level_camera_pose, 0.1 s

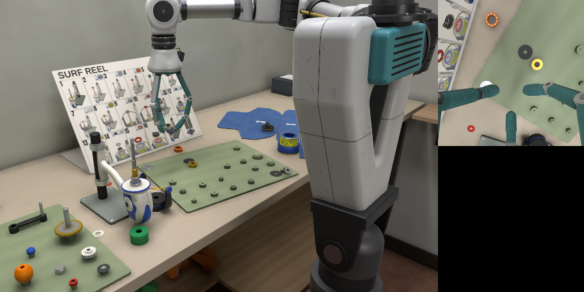R -135 356 971, 0 100 -1, 60 -1 -80, 37, tips 0 -25 200, 22 13 200, -21 13 200. Camera 486, 0 39 92, 100 -1 0
R466589493500600499560499420037t500500500i500500500m500500500

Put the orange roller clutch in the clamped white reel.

R468596508500600500546500411037
